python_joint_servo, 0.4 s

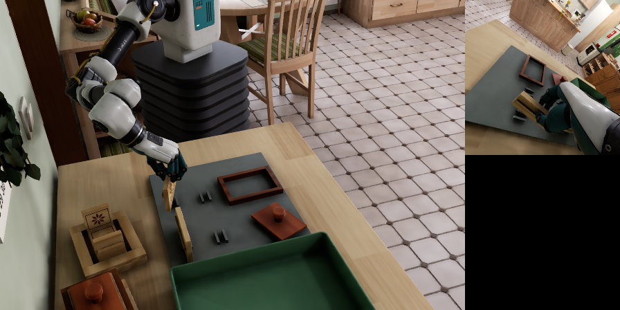R joints 27 61 86 89 -89 -48, 460 -484 954, -2 0 -100, 63 77 -1, 7, tips 17 40 122, 22 63 124, 4 62 122, -10 40 66, -21 39 59. Torso joints 327. Base. Camera 1314 -1026 1679, -62 55 -56, 69 72 -5
arm.servo_j([0.467, 1.066, 1.503, 1.547, -1.560, -0.846])
arm.gripper.move(0.007)
arm.move_thumb(0.017, 0.040, 0.122)
arm.move_index(0.022, 0.063, 0.124)
arm.move_middle(0.004, 0.062, 0.122)
arm.move_ring(-0.010, 0.040, 0.066)
arm.move_little(-0.021, 0.039, 0.059)
torso.move(0.327)
base.move(0.000, 0.000, 0.000)

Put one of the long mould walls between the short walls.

arm.servo_j([0.368, 1.154, 1.643, 1.363, -1.339, -0.293])
arm.gripper.move(0.000)
arm.move_thumb(0.017, 0.050, 0.119)
arm.move_index(0.022, 0.058, 0.122)
arm.move_middle(0.004, 0.058, 0.120)
arm.move_little(-0.021, 0.039, 0.060)
